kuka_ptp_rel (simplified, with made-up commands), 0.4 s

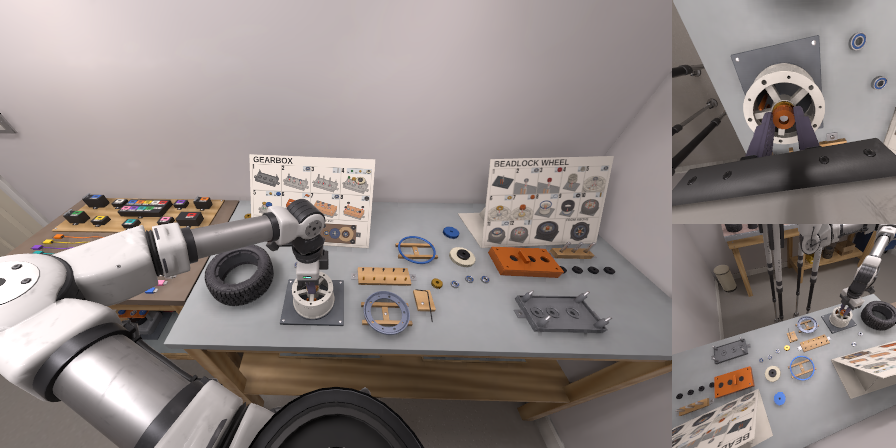R joints -73 105 97 128 82 76 -144, 616 63 91, 0 0 -100, 100 2 0, 27. Torso joints 688. Base. Head 0 42. Camera 254 0 627, 74 0 -67, 0 -100 0

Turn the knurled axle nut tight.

PTP_REL {A1 -0.27, A2 -2.34, A3 -1.17, A4 -0.02, A5 1.17, A6 2.28, A7 46.74}
GRIP(20.1)
